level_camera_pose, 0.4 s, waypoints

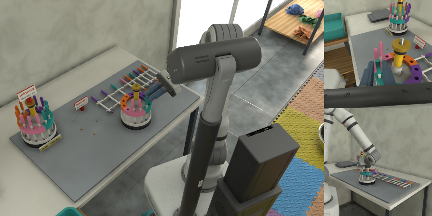R 3 860 924, -78 43 -46, -51 -1 86, 16. Base. Camera 1033, 4 70 71, 100 -6 0
R501715481422543454449499586016 B500500500

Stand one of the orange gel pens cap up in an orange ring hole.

R508711485
